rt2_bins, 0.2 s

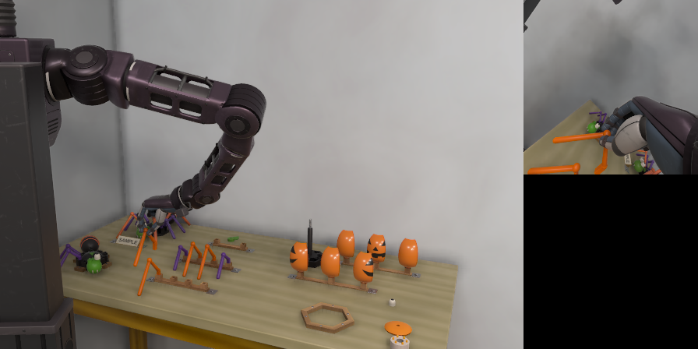R 238 -228 160, 17 38 -91, 33 85 42, 4, tips 13 31 104, 20 48 105, 5 48 105, -9 36 47, -18 35 43. Base. Camera -1007 -462 611, 97 -4 -24, -4 -100 0

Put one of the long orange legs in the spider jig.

0 143 161 129 127 128 132 255 128 128 128 128 128 128 128 128 128 128 128 128 128 128 128 128 128 128
